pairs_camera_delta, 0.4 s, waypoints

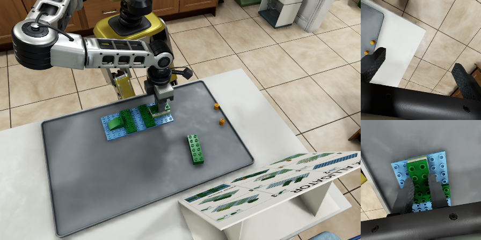R -68 -50 859, -6 60 80, 40 75 -53, 24. L 244 -406 799, -6 60 80, 80 -45 39, 110. Base. Camera 711, 6 -60 -80

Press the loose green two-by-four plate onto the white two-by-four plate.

R: position x=+0 y=+3 z=+3 rotation rx=+0.0 ry=+0.0 rz=+0.0 grip=-24 | L: position x=+0 y=+0 z=+0
